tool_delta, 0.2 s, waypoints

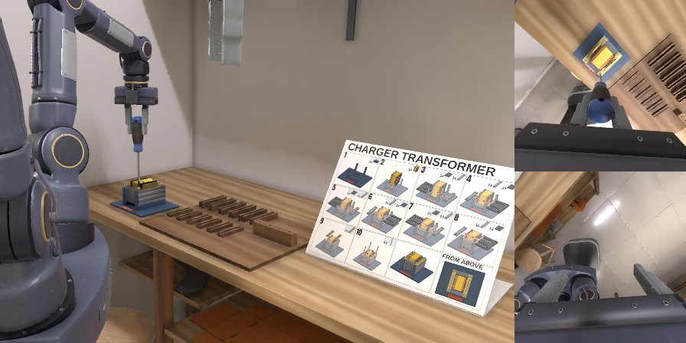R -40 12 615, 0 100 0, 20 0 -98, 110. L -332 247 1411, 0 100 -3, 100 0 -4, 31. Base. Camera 493, 1 25 97, 100 -3 0

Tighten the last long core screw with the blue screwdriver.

R500500500500500500500 L500501500498500441491 B500500500
